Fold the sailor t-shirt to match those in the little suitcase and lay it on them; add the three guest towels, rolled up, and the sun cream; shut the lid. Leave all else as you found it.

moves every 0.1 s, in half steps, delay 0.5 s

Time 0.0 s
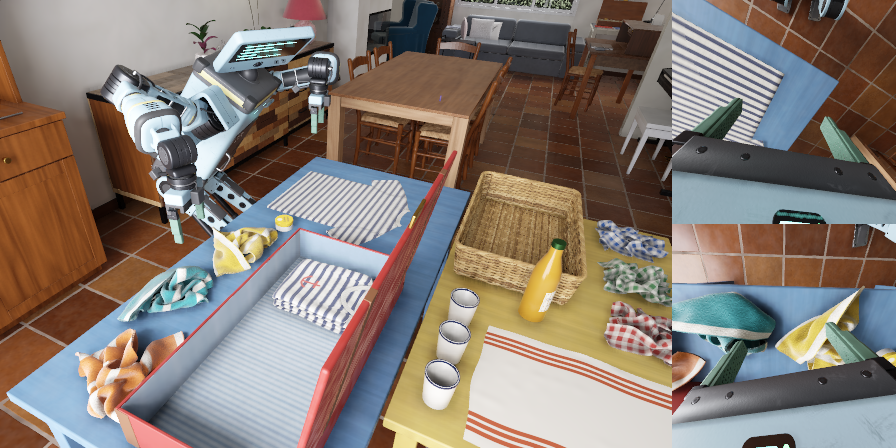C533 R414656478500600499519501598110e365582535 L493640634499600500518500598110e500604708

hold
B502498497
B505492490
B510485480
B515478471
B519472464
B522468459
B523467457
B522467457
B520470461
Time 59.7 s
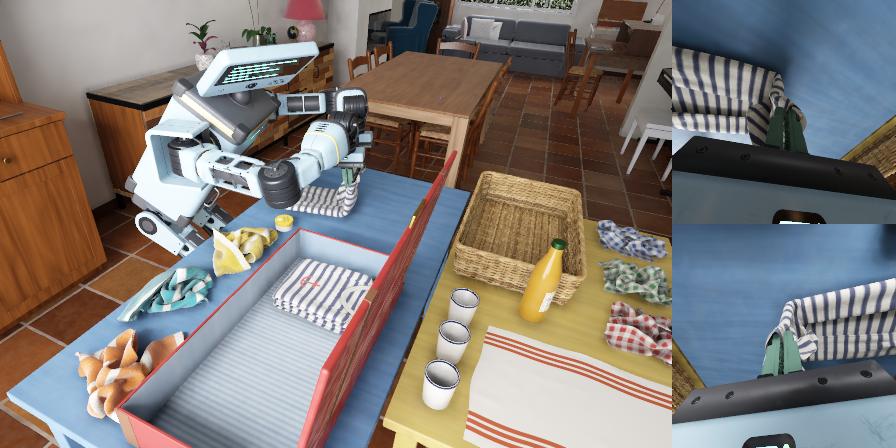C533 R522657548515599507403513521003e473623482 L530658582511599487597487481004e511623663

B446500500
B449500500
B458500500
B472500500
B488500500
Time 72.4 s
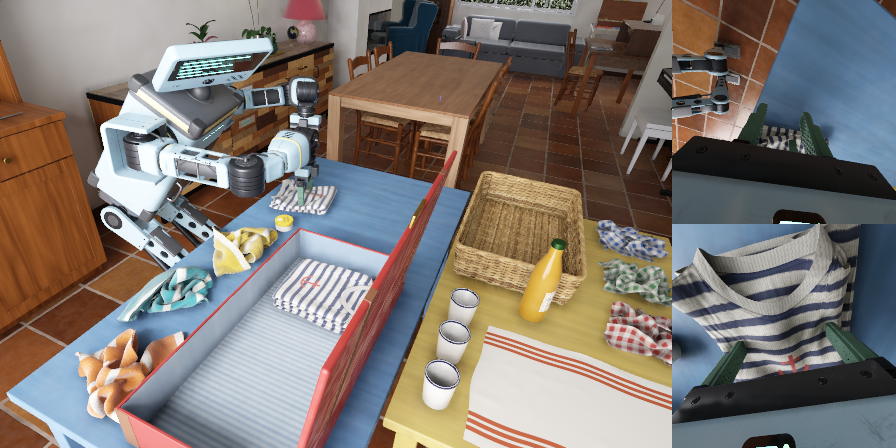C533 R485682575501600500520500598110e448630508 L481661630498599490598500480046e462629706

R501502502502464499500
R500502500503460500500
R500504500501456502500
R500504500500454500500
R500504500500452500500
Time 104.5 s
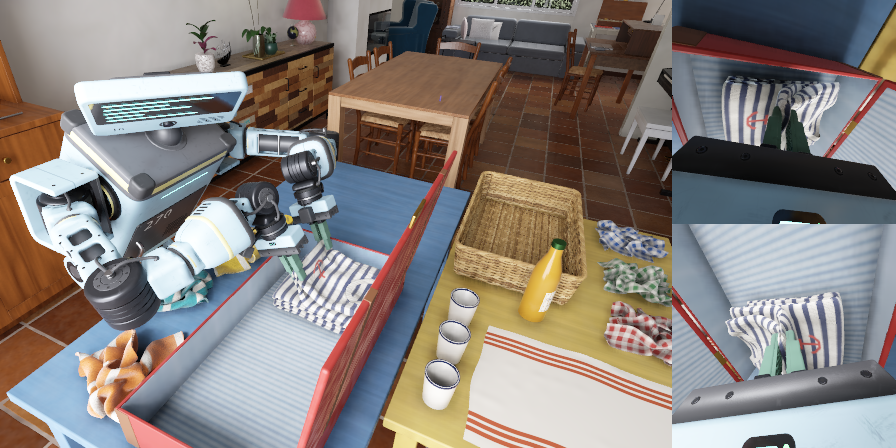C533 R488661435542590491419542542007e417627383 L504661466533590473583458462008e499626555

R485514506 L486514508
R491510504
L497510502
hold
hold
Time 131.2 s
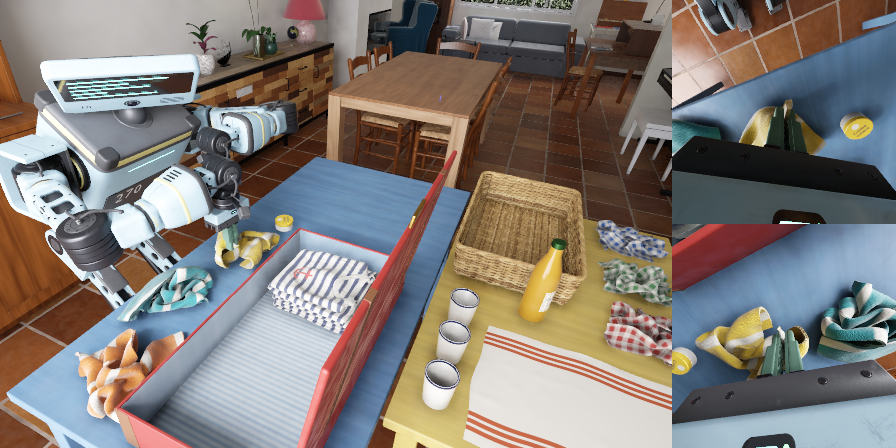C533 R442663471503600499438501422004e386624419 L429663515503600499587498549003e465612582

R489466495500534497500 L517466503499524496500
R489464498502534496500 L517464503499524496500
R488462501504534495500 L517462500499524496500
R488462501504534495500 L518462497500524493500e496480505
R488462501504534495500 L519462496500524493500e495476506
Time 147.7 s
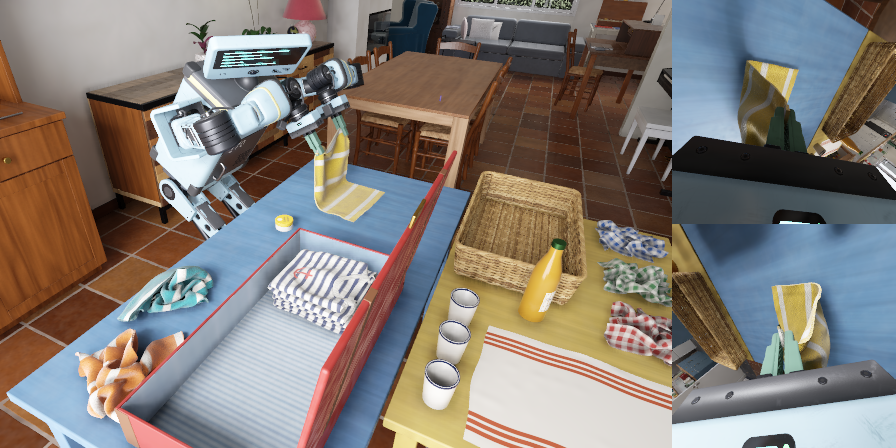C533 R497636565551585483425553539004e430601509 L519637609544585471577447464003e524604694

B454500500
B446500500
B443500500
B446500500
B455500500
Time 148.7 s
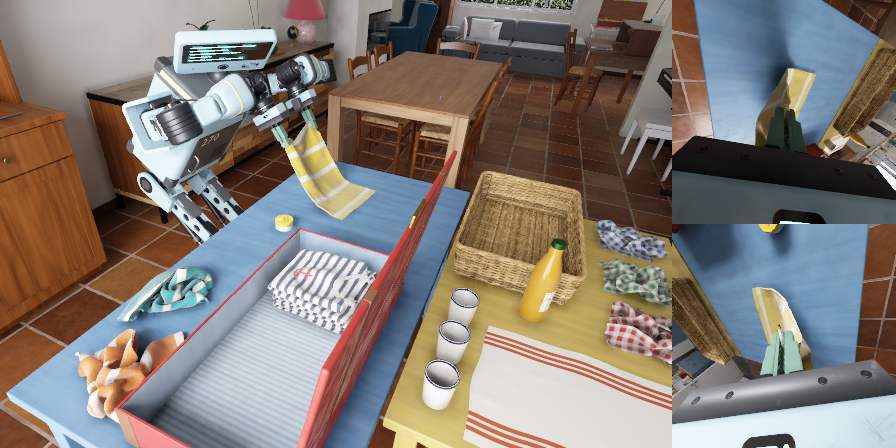C533 R464636581551584483425553539004e398601525 L486637625545584471577447464003e492604710

hold
hold
hold
hold
hold
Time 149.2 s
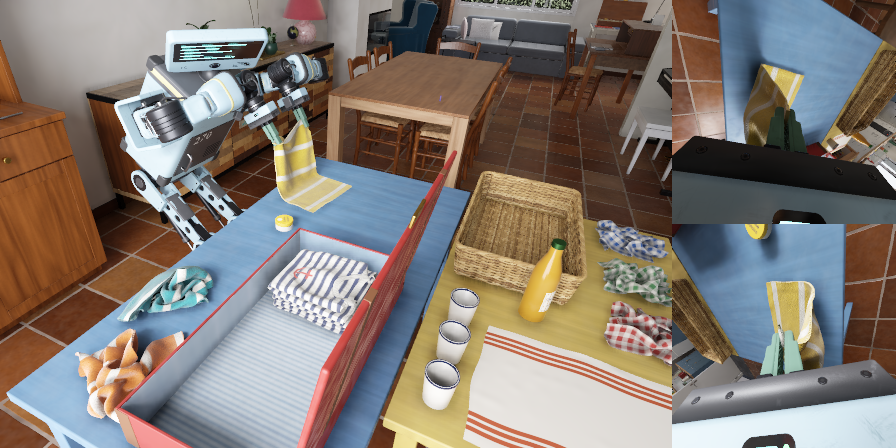C533 R461637582550585483425553539004e394601527 L483637626544585471577447464003e488605711

hold
hold
R500500500 L500500500
hold
hold
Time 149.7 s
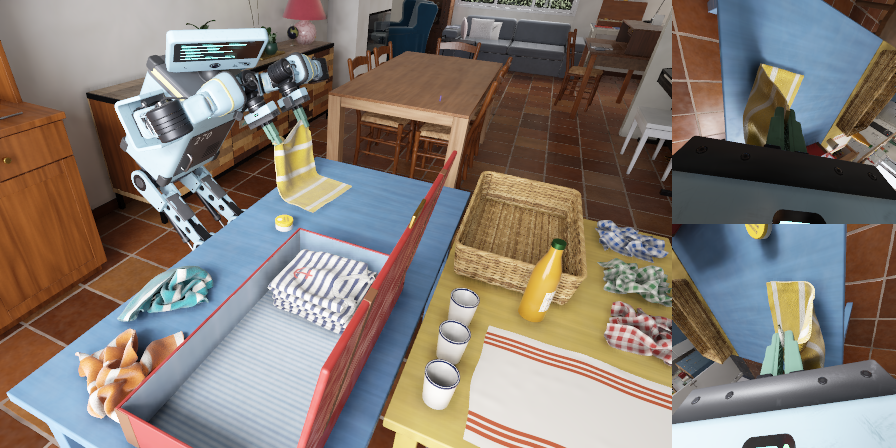C533 R461636582551585483425553539004e394601527 L483637626544585471577447464003e488604711

R499506498 L500506500
R499516498 L500514500
R500526497500500500500 L500524500
R502530499 L500532500
R500534500 L501534502
R500534500 L501532502
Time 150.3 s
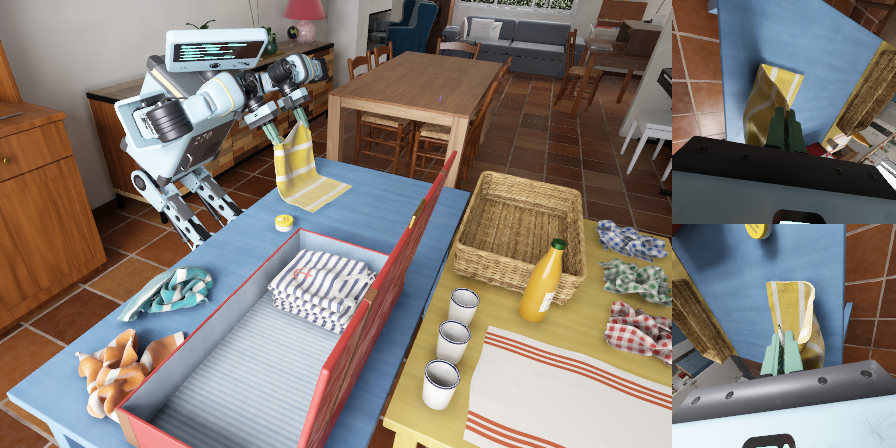C533 R461636582551585483425553539004e394601527 L482637626544585471577447464003e488604711

R499534498 L500534500
R499534498 L500534500
R499534498 L500534500
R500534500 L500532500
R500530500 L500530500
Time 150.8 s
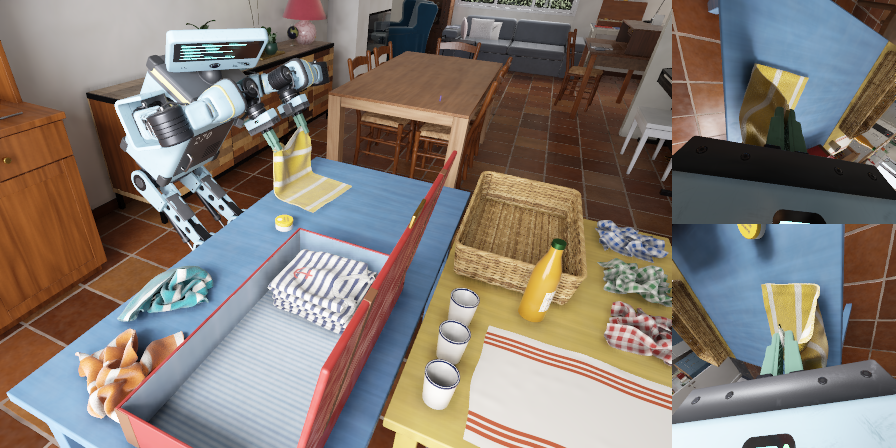C533 R461644582550585483425553539004e395605526 L482645626544585471577447464003e489609712

R500526500 L500526500
R500520500e502506499 L501520502
R500514500e499500498 L501514502
R500508500 L500508500
R499506498
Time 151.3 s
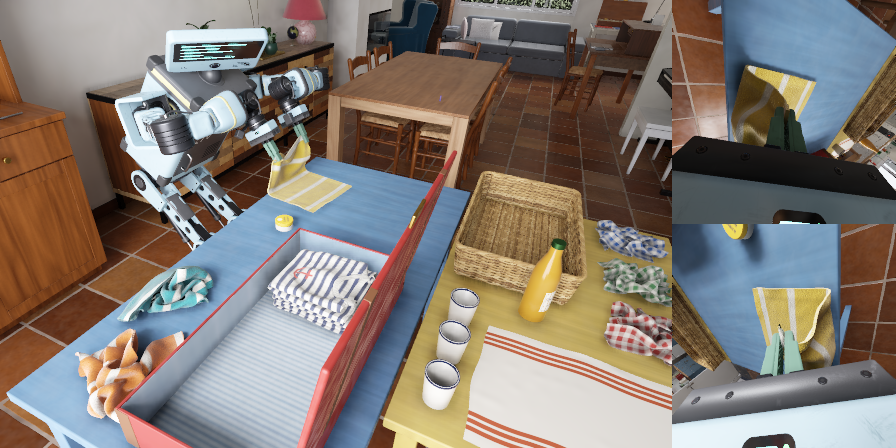C533 R461653582550585483425553539004e396610525 L482654626544585471577447464003e490615711

hold
hold
hold
hold
hold
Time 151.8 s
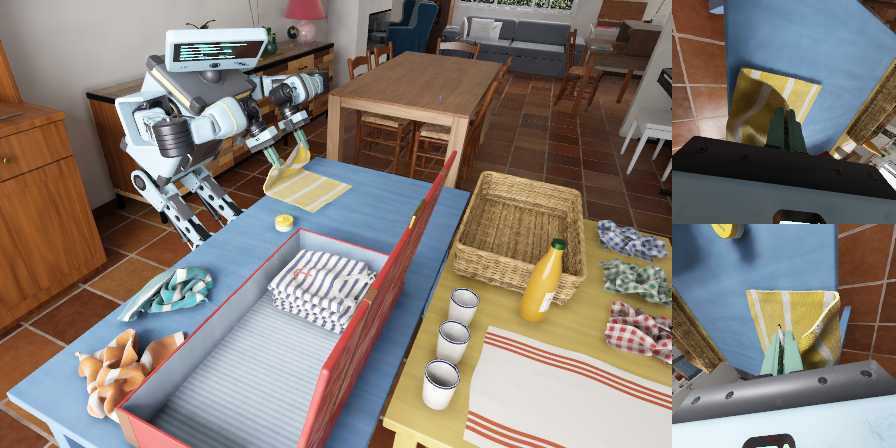C533 R461658582550585483425553539004e396611525 L483659626544585471577447464003e490617712

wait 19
R515492494e502500499 L497472502e497476500
R529482489e502492503 L496442501499498498500e498476501
R528462487 L510428493e494462499
R525444487 L528428487e493456500
R531432482 L543422481
R536430478 L550424476
R533438481 L545436480
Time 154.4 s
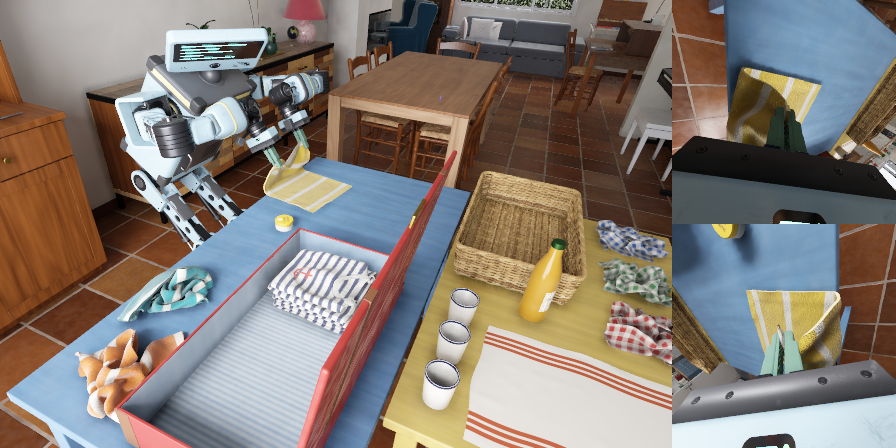C533 R463657581550585483424553539004e396611525 L482654626545585471577447464003e490613711

R528450484 L537448483
R527458486 L532456486
R528456484 L534454485
R539444479 L545442480
R552428472 L553426474
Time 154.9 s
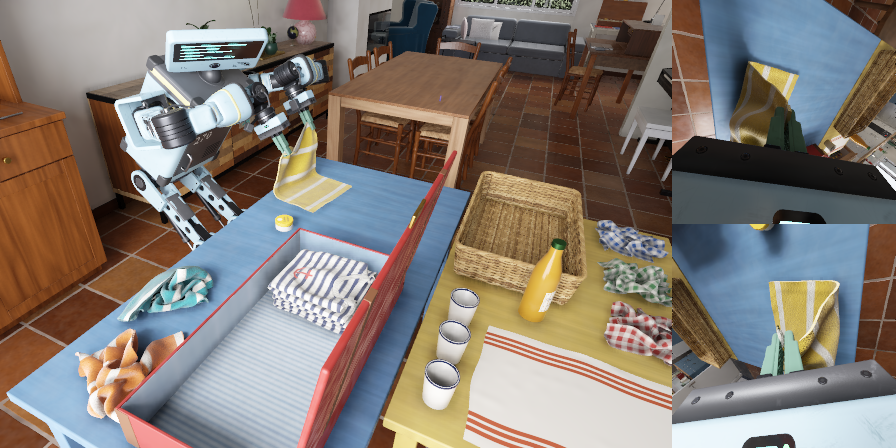C533 R471642578550585483424553539004e397605527 L490636622545585471577447465003e488605709

R558420470e520464530 L559418472e484460465
R558420470e522462536 L559418472e481458464
R558416470498500497500e524464540 L559418472
R556420472496500495500e525470541 L557422473498500494500
R554420473495502494500e527466547 L556420474497500492500
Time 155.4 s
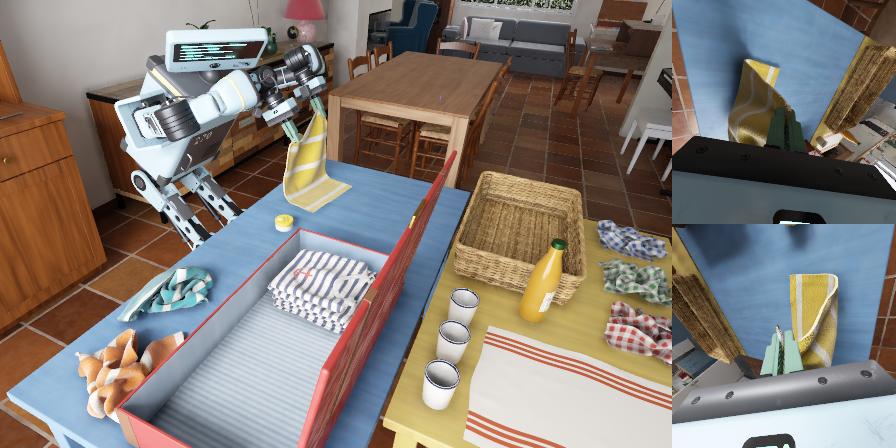C533 R479629574550585483424553539004e399600530 L500623617545585471577447465003e487600705

R550420473495502494500e524466550 L551420475
R543426478495502494500e522468551 L545424480498500494500
R536434481e518472551 L539432482497500492500
R527448486498500497500 L529448486
R517466490 L520466493
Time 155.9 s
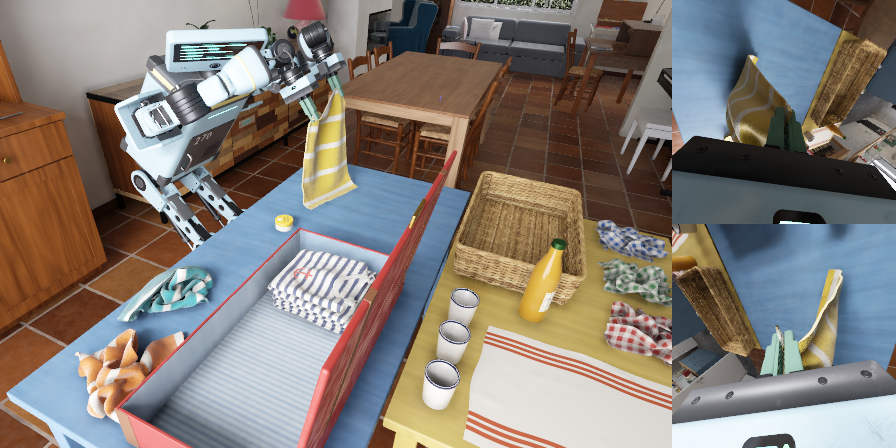C533 R494607566551584483425553538004e405591540 L515601610545584471577447465003e482590694

R510482493 L510484497
L504494499
hold
hold
hold
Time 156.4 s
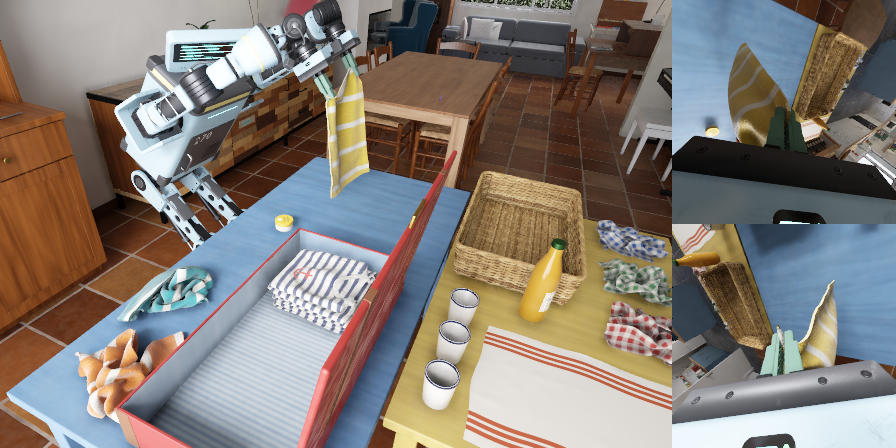C533 R505589561554582481427556538004e412583554 L526583605548582469575443466003e472581680

B503500500
B514499500
B529498500
B542496500
B548496501
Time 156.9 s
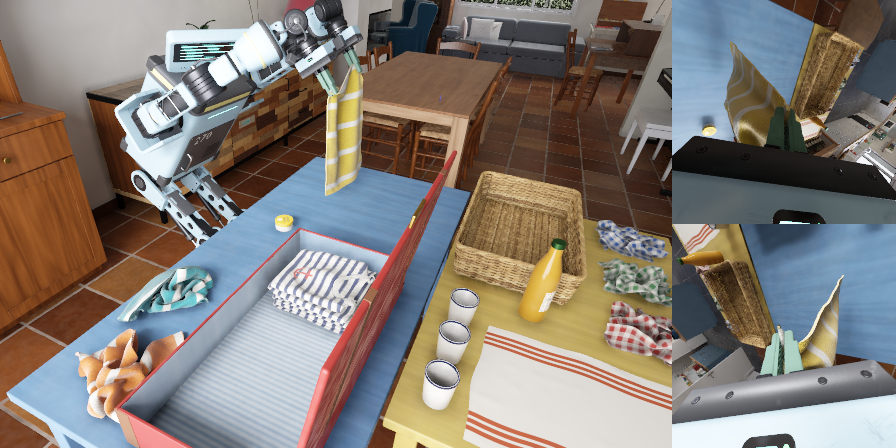C533 R506587561554582481427557537004e412582556 L527581604549582469574443466003e470580677

B545496501
B534497500
B518499500
hold
hold
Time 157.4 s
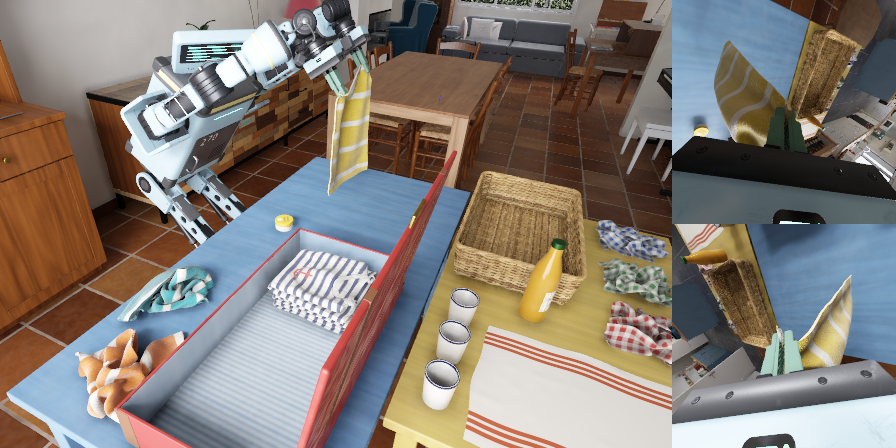C533 R515587555554582481427557537004e422582551 L536580599549581469574442466003e480580672

hold
hold
hold
hold
hold
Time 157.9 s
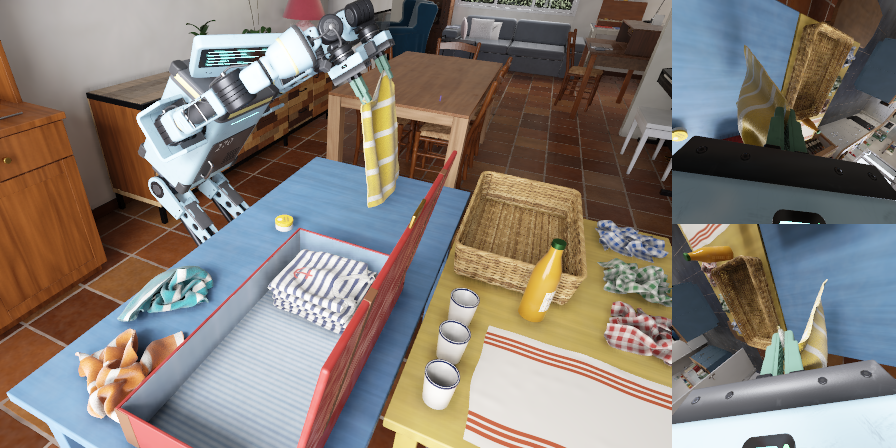C533 R530587547554582481427557537004e436582543 L551581591549582469575443466003e493580664

hold
L500500500
hold
R500500500
hold
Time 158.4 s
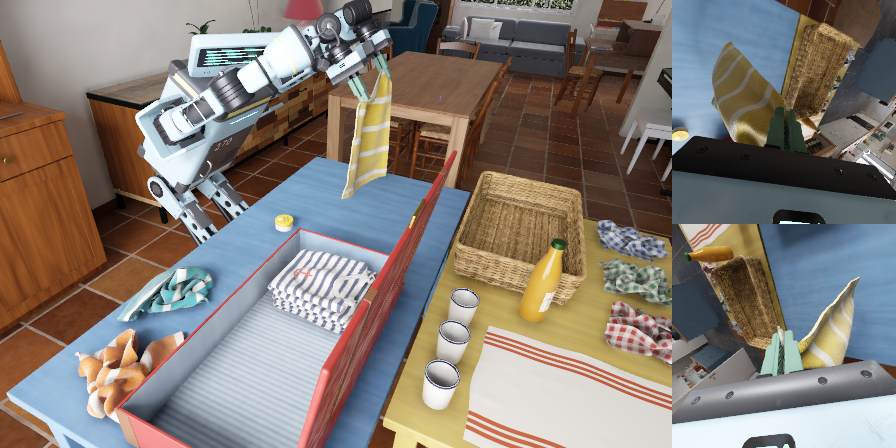C533 R529587548554582481427557537004e435582543 L550581592549582469575443466003e493580664

hold
hold
hold
hold
hold
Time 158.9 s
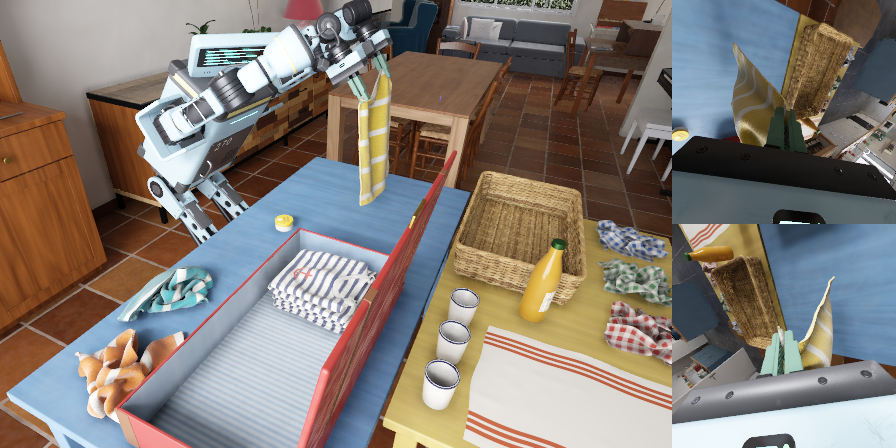C533 R529587548554582481427557537004e435582543 L550581592549582469575443466003e493580664

hold
hold
hold
hold
hold
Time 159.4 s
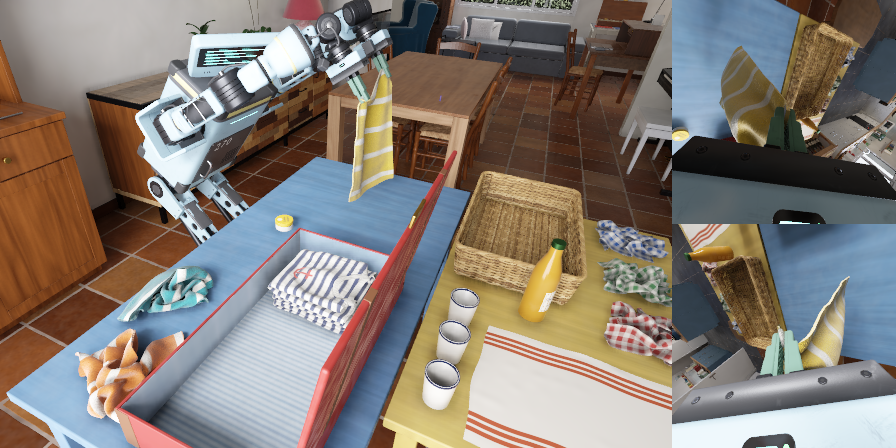C533 R529587548554582481427557537004e435582543 L550581592549582469575443466003e493580664

hold
hold
hold
hold
hold
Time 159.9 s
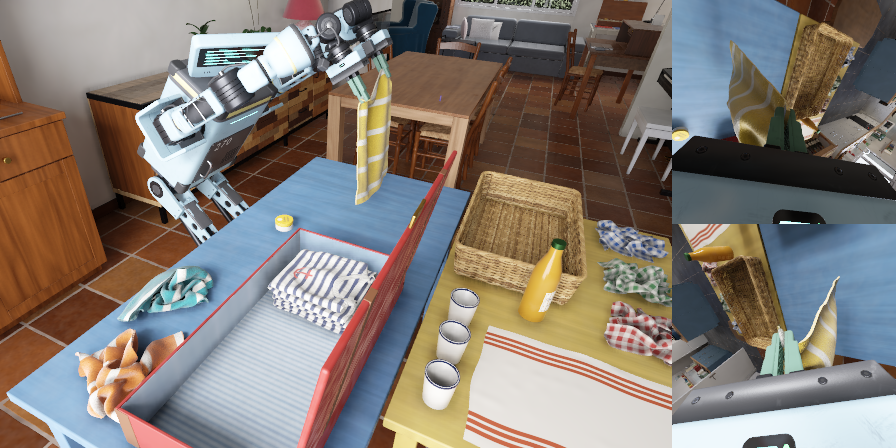C533 R529587548554582481427557537004e435582543 L550581592549582469575443466003e493580664

hold
hold
hold
hold
hold
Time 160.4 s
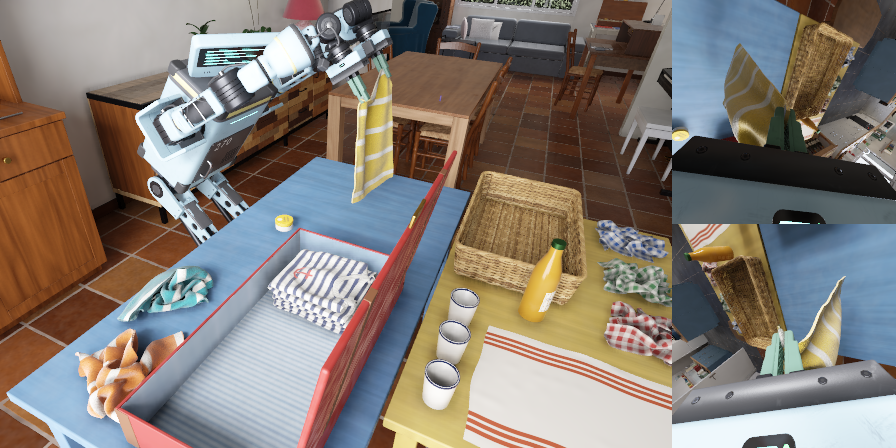C533 R529587548554582481427557537004e435582543 L550581592549582469575443466003e493580664

hold
hold
hold
hold
hold
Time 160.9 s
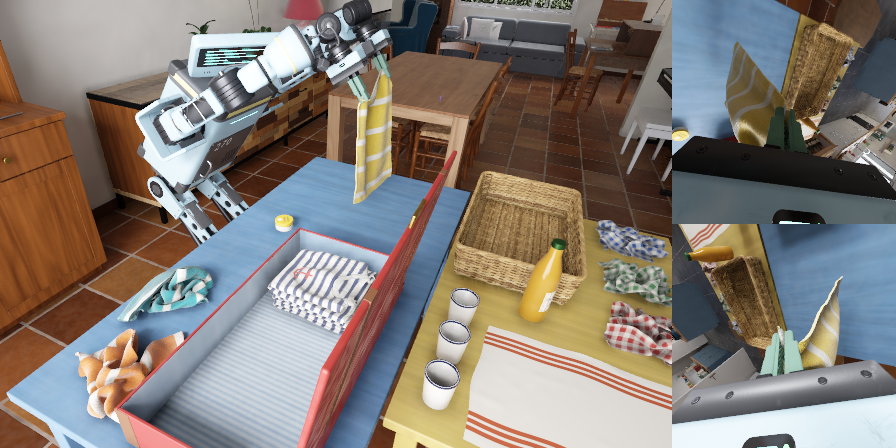C533 R529587548554582481427557537004e435582543 L550581592549582469575443466003e493580664

hold
hold
hold
hold
hold
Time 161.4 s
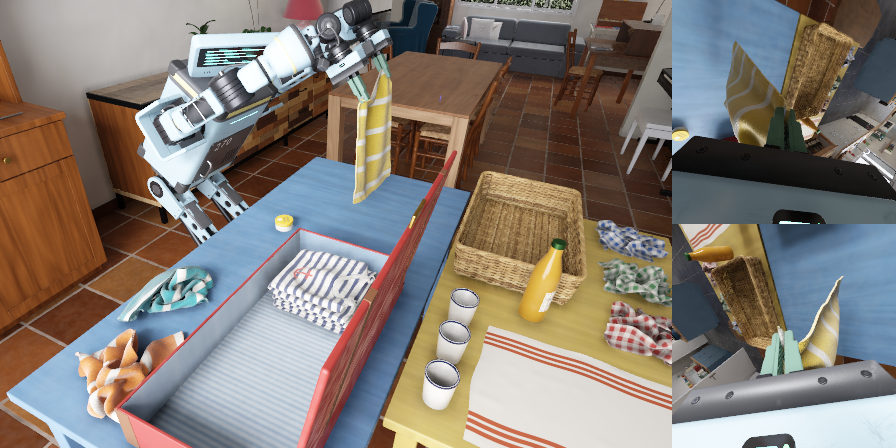C533 R529587548554582481427557537004e435582543 L550581592549582469575443466003e493580664

hold
hold
hold
hold
hold
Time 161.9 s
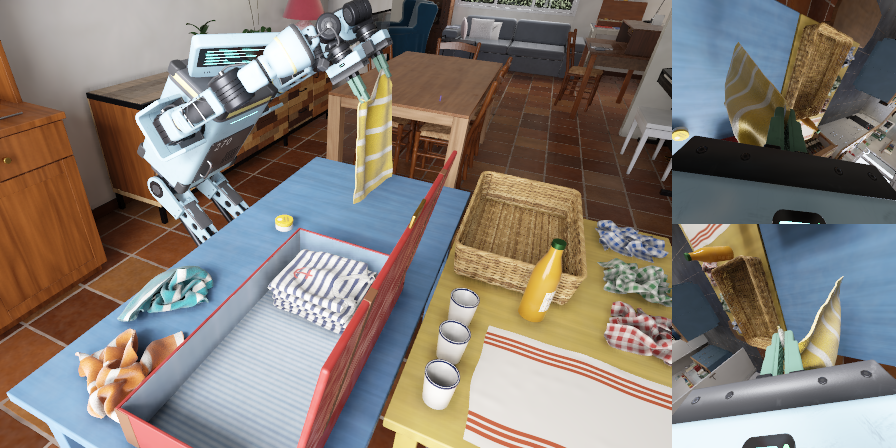C533 R529587548554582481427557537004e435582543 L550581592549582469575443466003e493580664

hold
hold
hold
hold
hold
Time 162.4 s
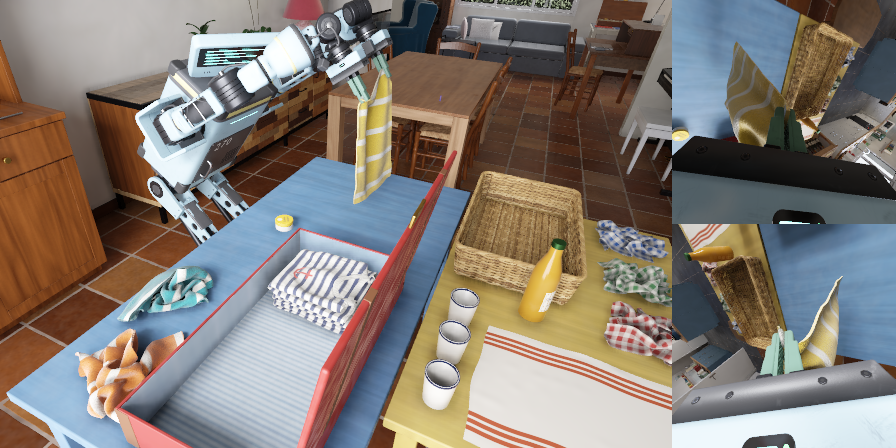C533 R529587548554582481427557537004e435582543 L550581592549582469575443466003e493580664

hold
hold
hold
hold
hold
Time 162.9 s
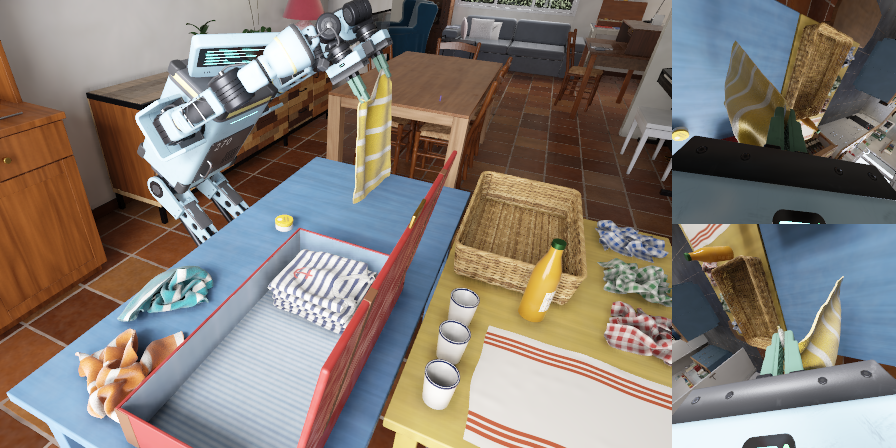C533 R529587548554582481427557537004e435582543 L550581592549582469575443466003e493580664

hold
hold
R514508499 L516506498
R529516499 L531514495
R535524494499502498500 L536524491
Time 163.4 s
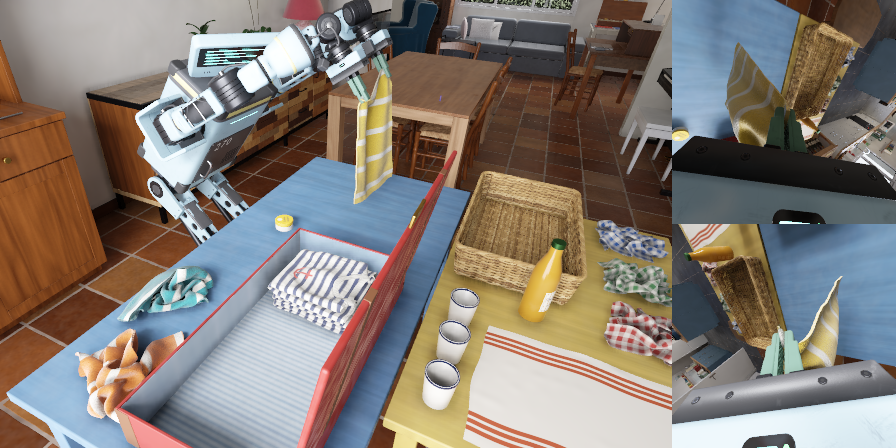C533 R529587548554582481427557537004e435582543 L550581592549582469575443466003e493580664

R532528489 L532528489
R522530489 L522528489
R514528492 L514526492
R503526498 L503528498
R494528502500500500500 L495528504
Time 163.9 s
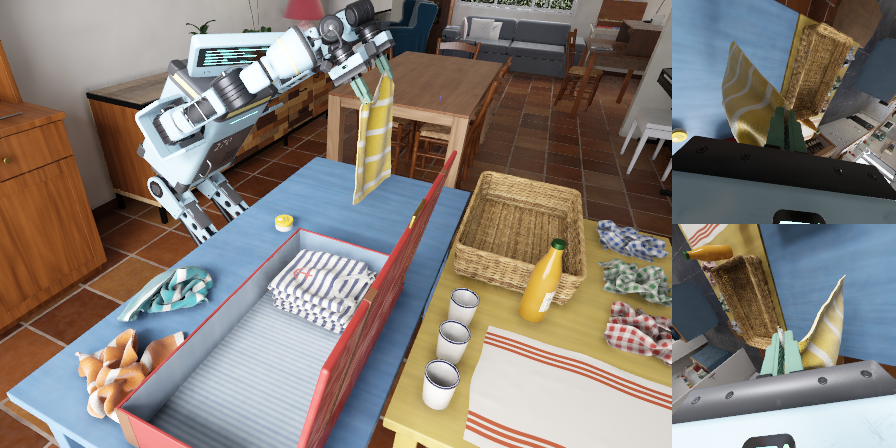C533 R531589548554582481427557538004e437583546 L553582591549582469575443466003e492581662

R483532507 L484530509
R474536512 L475534513
R463542517e472514448 L464540519
R455548520e469514448 L455548523
R450554524501500502500e469520451 L448554528500502503500e528522562
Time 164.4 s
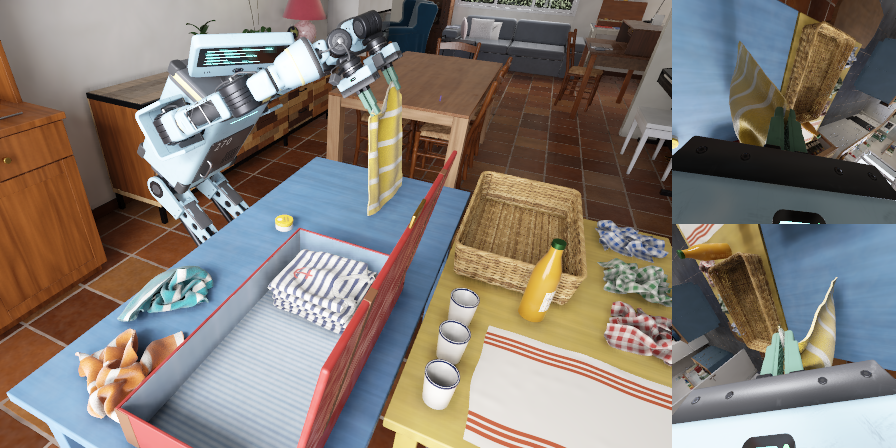C533 R536597546554582480427557538004e439588544 L558591589549581469574442466003e496586663

R444562526504500505500e473524456 L442560530502502506500
R440566526503500508500e473522460 L438566533503500508500
R438568528503500508500 L436568534505500506500
R449556525503500508500 L445556530505500506500
R459544518503500508500 L457544522503500508500
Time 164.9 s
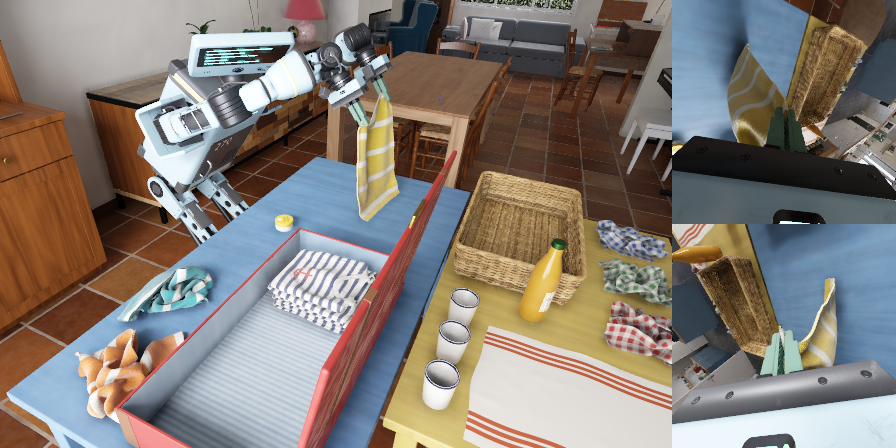C533 R529607549555581480428558538004e434592533 L550601593549581469574442466003e504591675

R463538514 L464536519502500506500
R466538515504502505500 L464536519504500505500
R466536515502502506500 L464536519504500505500
R466536515503500508500 L464536519502502506500
R466538515503500508500 L465536520503502508500
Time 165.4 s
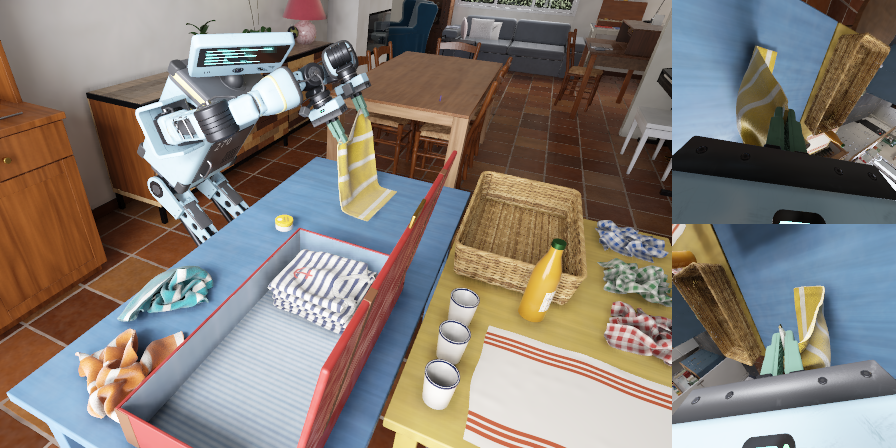C533 R513625557550585483424553538004e426599521 L533619601545585471577447464003e509599689

R466536515503502508500 L467536519505500506500e502508513
R465536513503502508500 L464536519505500506500e502508513
R465536513503500508500 L464536519503500508500e503512510
R468536514503500508500 L464538519503500508500e504516512
R468536514501502509500 L464538519503500508500e503514510
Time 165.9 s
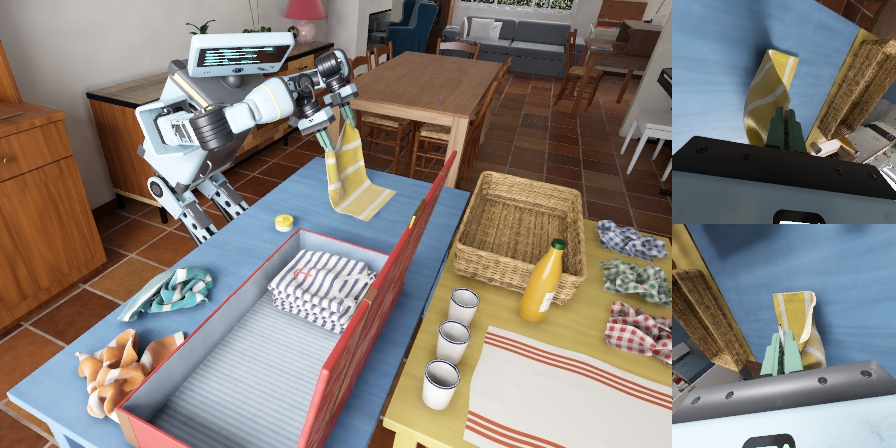C533 R505634561547587485422549540004e424602518 L524628605541587472579451463003e510603693

R466538515501502509500e498506497 L463538520503500508500
R466536515503500508500 L464538522505500506500
R468534514503500508500 L464536519505500506500
R465540513504500509500 L463540520504500509500
R454548519504500512500 L450552527505500511500
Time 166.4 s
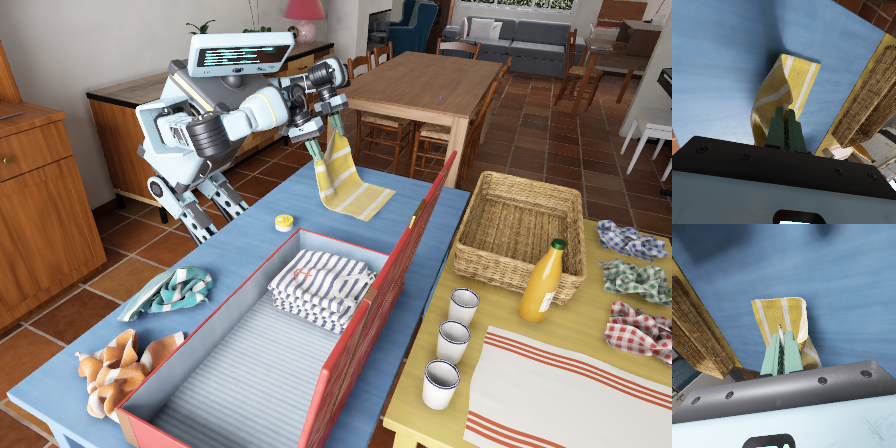C533 R496643566542590488420543541004e422606516 L514638610536590475582457462003e511607697

R442558525505500514500 L438564533507500512500
R438558528505502514500 L435566533507502512500
R440556526505502514500e499520496 L436564532508502514500
R443552524506500515500 L439558532508500514500
R447546522506500515500 L442554530506500515500e501524502
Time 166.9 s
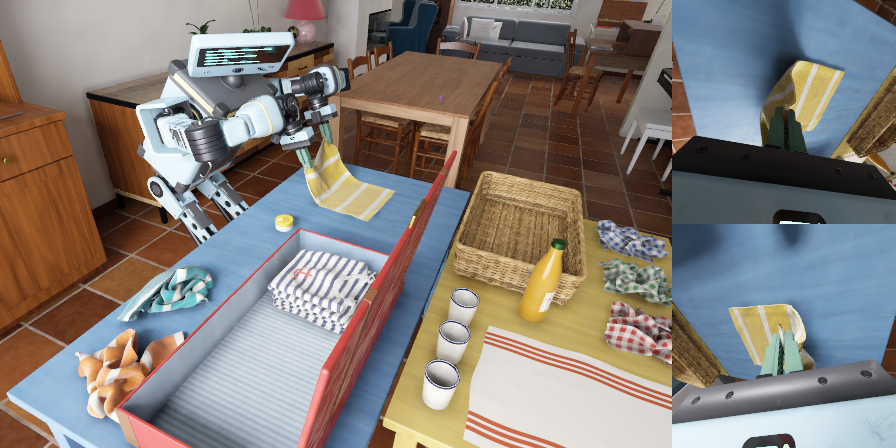C533 R487653570537593491417537542004e421609514 L504649615530593478584463460003e512611699

R451538521506500515500 L450548527506500515500
R457532519505500514500 L456542525508500514500
R465524516504500512500 L463534520507502512500
R471518511504500512500 L471524514504502509500
R485510506 L484512509504500505500
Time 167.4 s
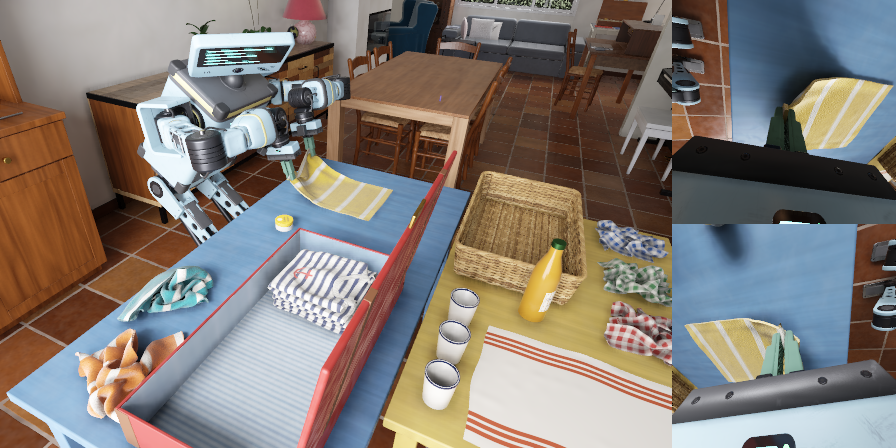C533 R470669578525597496413524543004e421617512 L485667624519597483588476458003e513620700

R496504501
L498500501501500502500
L500500500
hold
hold
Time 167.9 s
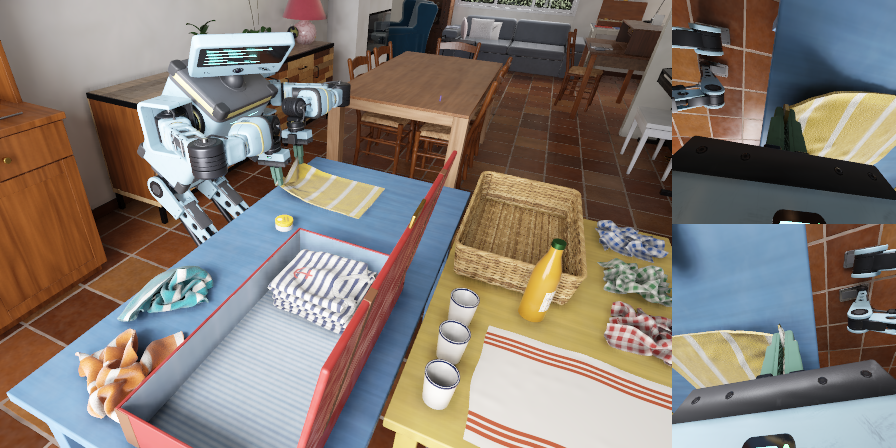C533 R460676583515599501411514544004e421621512 L475676629509599487589486457003e513625700

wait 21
R496504501500502503500 L497506502502500503500
R490510503499502506500 L489514505502500506500
R485514503500500507500 L485516506502500506500
R485514506502500506500 L486514508504500505500
R488512504502500506500 L488512507504502505500
R491508501 L491508504504502505500
R496506501
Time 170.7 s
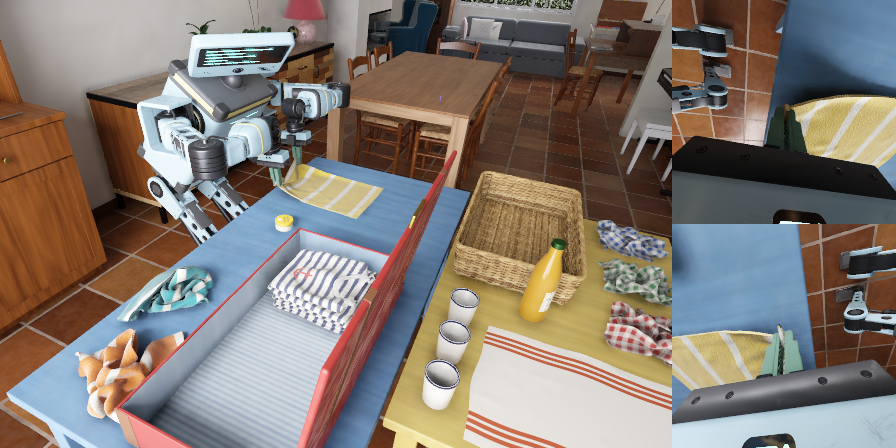C533 R459677584514599501411512544004e422622512 L474677630507599489590489457003e513627700

R499502498500502503500 L500502500
hold
hold
R502500499
R502500499498500501540 L500498500501500502540
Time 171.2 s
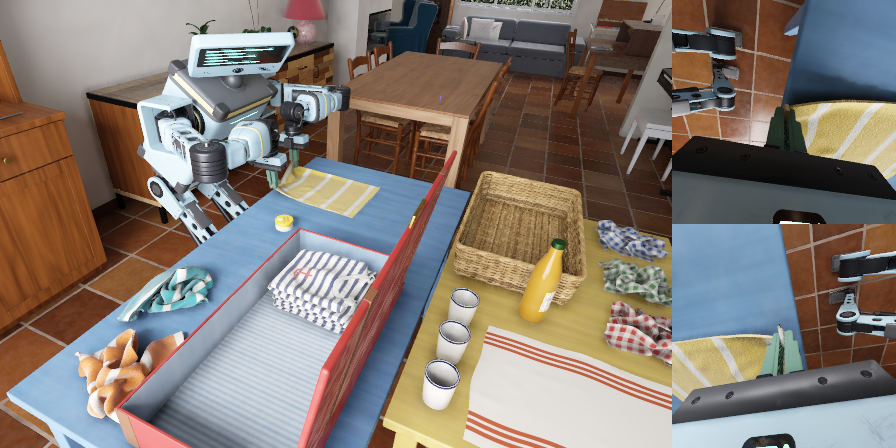C533 R455680585510599503410508544004e422624512 L470680632503600491590493456003e513629699

R502498499 L502496499498500501540
R502496499501498502500 L500494497498498501539
R500492503 L499492498501500502500
R492488503501500504500 L500488500502500503500
R485476506502500506500e499482498 L498476504505500506500
R478464507505500506500e492476496 L496464508503500508500
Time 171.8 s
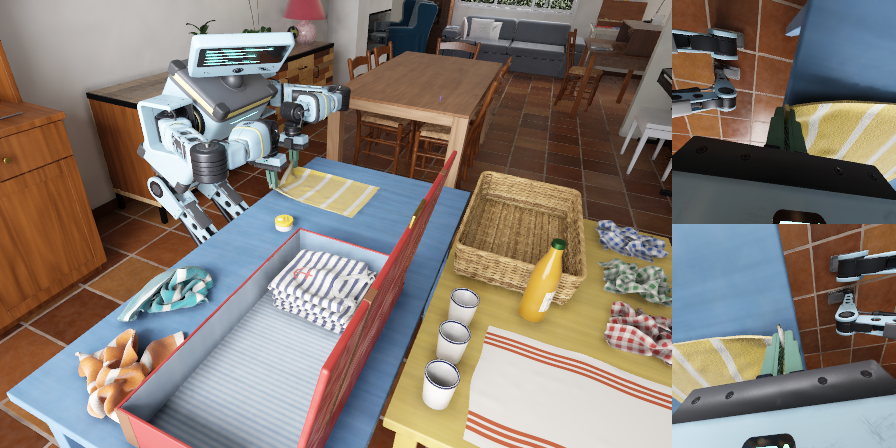C533 R455680585509600503411507544007e422624512 L470681632503600491590494456005e513629699

R474452502506500505500e482474489 L498452511499500508500
R475444496511500502500e467476482 L507446517494500509500e495472544
R479438491516500495500e445482468 L517440527487502509500
R485440486520500490500e435488468 L523442528480500510500
R491464491 L514466519488500507500
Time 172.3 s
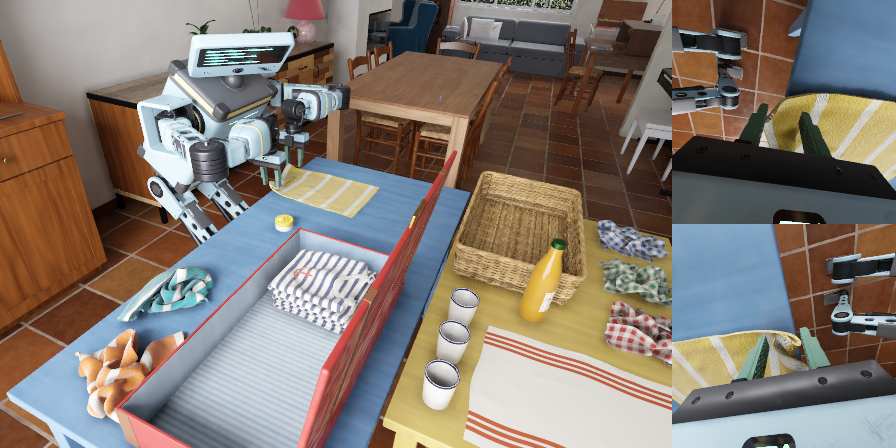C533 R454677586506600504410504544044e422622512 L470677632500600492590497457044e513627700

R498488497504500499500 L506488505
R502502499 L503500498500500500500
hold
L498500501
hold
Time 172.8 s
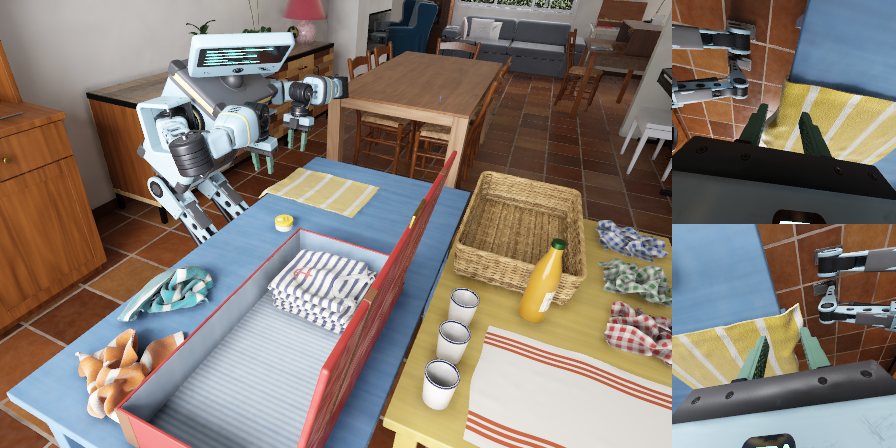C533 R447660584509598518410500544044e409616506 L473661638491598481590500457044e510621717

L498500501
hold
R498500501 L498500501
hold
hold
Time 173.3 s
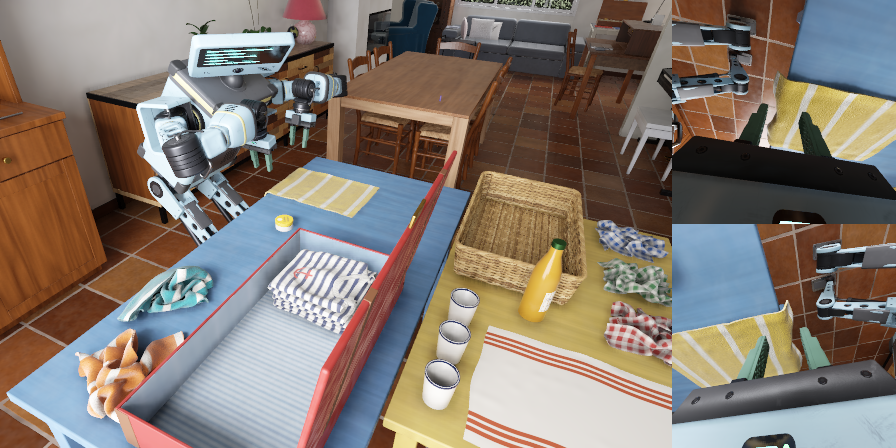C533 R447660584508598518410500544044e409616506 L473661638490598481590500456044e510621717

hold
hold
hold
hold
hold
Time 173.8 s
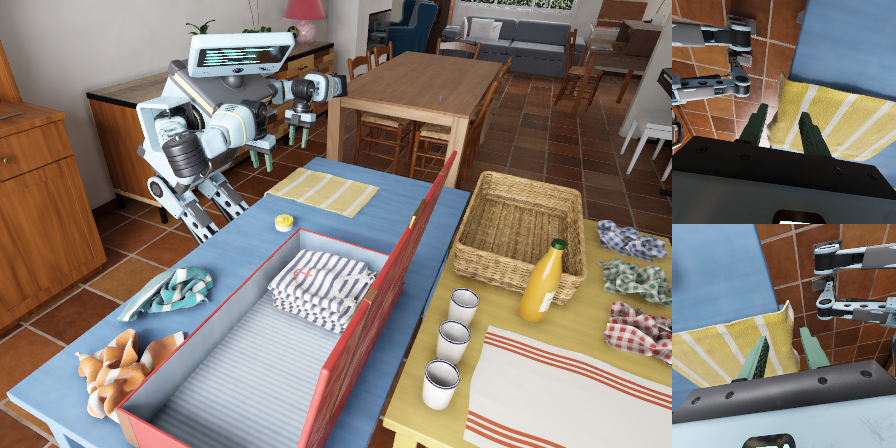C533 R447660584508598518410499544044e409616506 L473661638491598481590500456044e510621717

B505501500
B517504500
R504502499 B530507499
B534508499
B527506499
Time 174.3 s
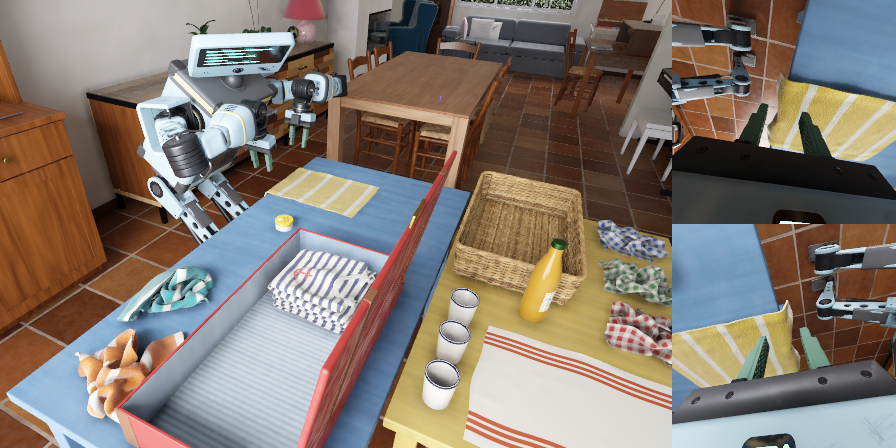C533 R447660584508598518410500544044e409616506 L473661638491598481590500457044e510621717

B512502500
hold
hold
hold
hold
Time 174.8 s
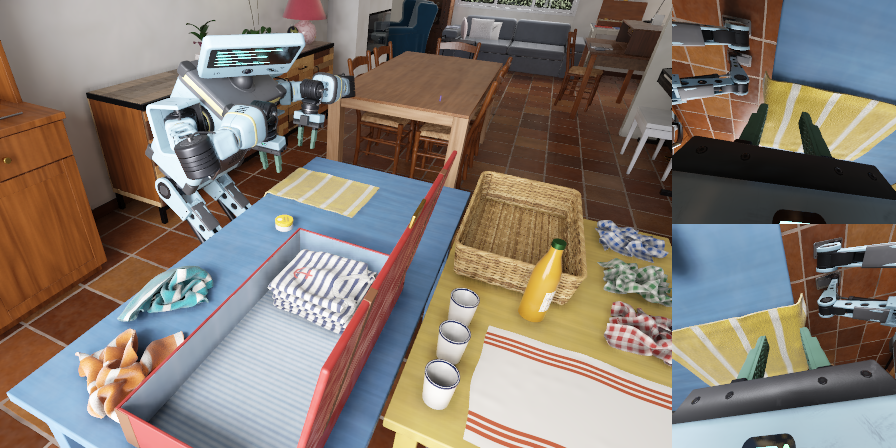C533 R458660582508598518410499544044e419616503 L484661636490598481590500456044e521621715

hold
hold
R520506490499486498511 L519506489500514497511
R541510482496472498500 L540510476499528496500
R550514481496466498500 L548514470501534494500
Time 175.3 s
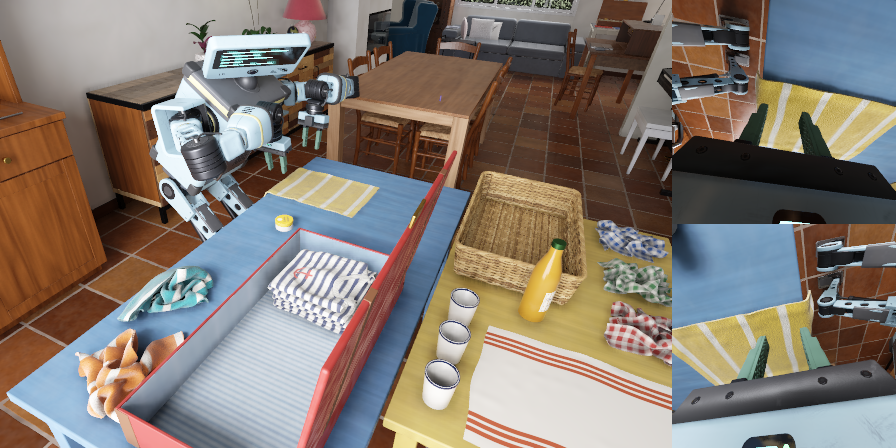C533 R460660581508598518410500544044e422616502 L486661635491598481590500456044e523621714

R549512482496464495500 L546512471501534494500
R547512480496466495500 L544512473501534494500
R549512479495466496500 L546512471500534493500
R549512479495466496500 L546512471498534494500
R549512479496466495500e517504510 L544512473499534496500
